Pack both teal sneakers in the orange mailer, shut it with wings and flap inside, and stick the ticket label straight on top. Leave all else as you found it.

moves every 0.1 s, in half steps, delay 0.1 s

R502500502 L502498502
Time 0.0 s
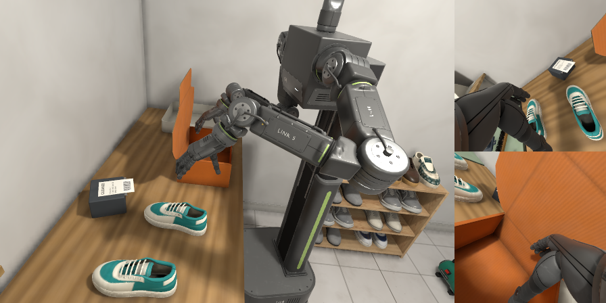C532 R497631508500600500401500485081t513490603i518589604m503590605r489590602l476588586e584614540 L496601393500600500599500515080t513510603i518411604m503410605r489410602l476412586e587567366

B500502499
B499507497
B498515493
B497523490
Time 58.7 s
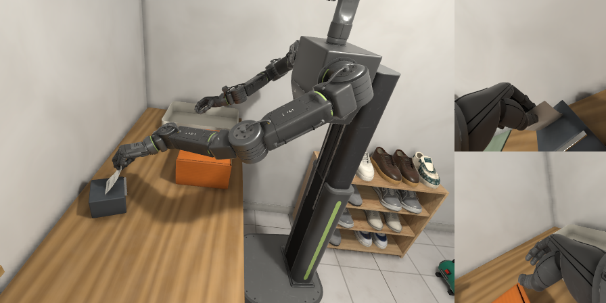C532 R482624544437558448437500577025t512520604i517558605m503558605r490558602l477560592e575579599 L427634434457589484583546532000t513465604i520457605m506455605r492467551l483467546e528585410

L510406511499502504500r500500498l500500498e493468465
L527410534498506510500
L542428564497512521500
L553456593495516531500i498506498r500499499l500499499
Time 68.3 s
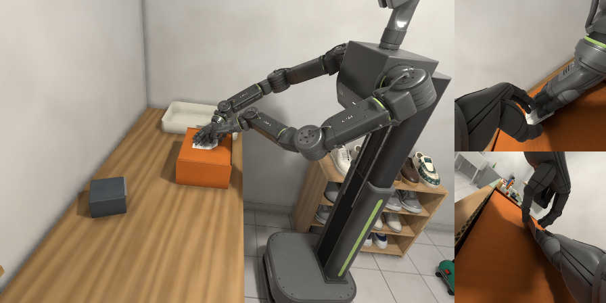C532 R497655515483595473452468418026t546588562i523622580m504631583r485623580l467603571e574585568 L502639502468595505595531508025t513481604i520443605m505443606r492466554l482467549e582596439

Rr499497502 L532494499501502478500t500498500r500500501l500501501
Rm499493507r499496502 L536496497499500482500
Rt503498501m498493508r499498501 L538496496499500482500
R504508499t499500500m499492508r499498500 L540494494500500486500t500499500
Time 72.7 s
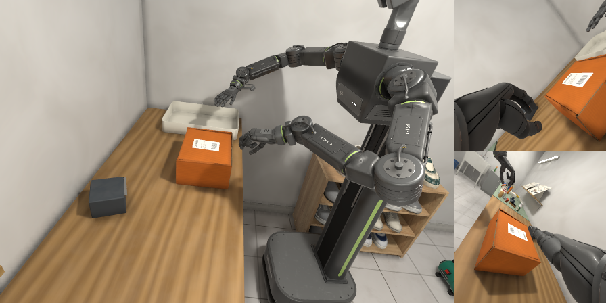C532 R516625560485595474451470418025t547587562i522621581m504628585r485622582l467603571e598561606 L533614449460591511588542476022t513478605i520443605m505443606r492466555l482468550e610578372

hold
hold
hold
hold
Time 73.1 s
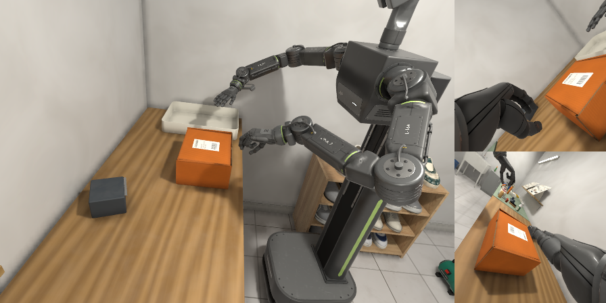C532 R515625560485595474451470418025t547587562i522621581m504628585r485622582l467603571e598561606 L533614449460591511588542476022t513478605i520443605m505443606r492466555l482468550e610578373

hold
hold
hold
hold
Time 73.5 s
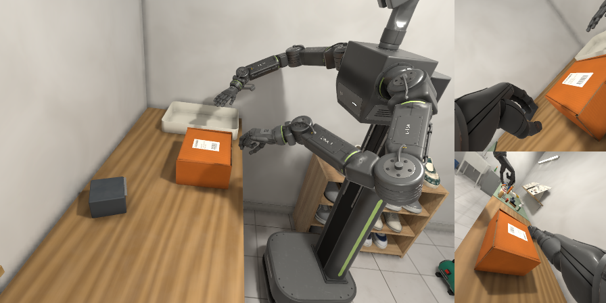C532 R515625560485595474451470418025t547587562i522621581m504628585r485622582l467603571e598561606 L533614449460591511588542476022t513478605i520443605m505443606r492466555l482468550e610578373

done
